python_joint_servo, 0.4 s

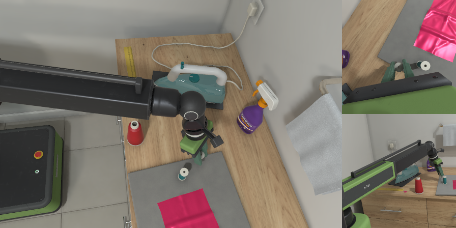R joints 15 351 -10 -73 -149, 952 -288 64, 24 -24 -94, -70 -71 0, 25. Torso joints 645. Camera 738 -515 813, 17 46 -87, 98 -17 10
arm.servo_j([0.264, 0.351, -0.176, -1.274, -2.602])
arm.gripper.move(0.025)
torso.move(0.645)

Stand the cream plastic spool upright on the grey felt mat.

arm.servo_j([0.291, 0.363, -0.165, -1.258, -2.655])
arm.gripper.move(0.000)
